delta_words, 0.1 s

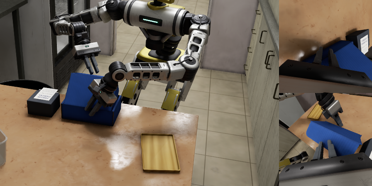R -150 700 1458, 42 64 -64, -84 0 -55, 15. L -146 793 1284, -50 87 1, -64 -38 66, 19. Base. Camera 1518, 3 48 88, 100 -6 0

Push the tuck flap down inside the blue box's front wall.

R down 17 near 6 tipaway 0 open 1 L down 1 away 4 tipaway 0 open 1
